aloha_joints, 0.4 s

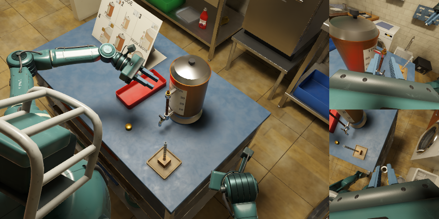R joints 90 65 -65 121 -85 87 18, 431 -222 321, 34 26 -90, 62 -78 0, 18. L joints 79 72 -86 96 153 -43 103, 527 243 265, 40 -85 -34, -90 -43 -1, 31. Torso joints 493. Base. Camera 75 -329 1120, 39 43 -82, 77 -64 3
[1.381, 1.264, -1.499, 1.667, 2.667, -0.742, 1.801, 0.28, 1.563, 1.133, -1.130, 2.104, -1.489, 1.525, 0.317, 0.16, 0.493, 0.000, 0.000, 0.000]

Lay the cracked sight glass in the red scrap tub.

[1.309, 1.176, -1.428, 1.660, 2.582, -0.678, 1.868, 0.28, 1.562, 1.132, -1.132, 2.105, -1.492, 1.525, 0.319, 0.13, 0.494, 0.000, 0.000, 0.000]
